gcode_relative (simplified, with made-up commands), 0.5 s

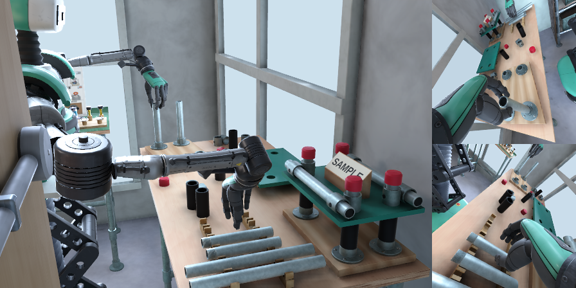R 464 -354 87, 0 1 -100, 4 100 1, 34, tips 15 22 124, 21 71 125, 4 72 125, -13 73 122, -27 74 109. L 409 442 200, 0 1 -100, -48 88 1, 22, tips 17 -29 124, 25 -65 126, 6 -66 125, -9 -40 62, -21 -39 56. Base. Camera 183 -1182 566, 27 91 -32, 96 -29 -3

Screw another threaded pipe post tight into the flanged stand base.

T1 G91 G1 X0.0 Y0.0 Z0.0 A0.0 B0.0 C0.0 S34.8
T2 G91 G1 X-0.6 Y-0.8 Z0.1 A0.1 B-0.3 C33.3 S29.9
T2 M100 (thumb) -0.5 4.0 0.1
T2 M100 (index) 0.3 -5.4 -0.5
T2 M100 (middle) 0.0 -4.3 -0.5
M100 (base) 0.1 0.1 0.1
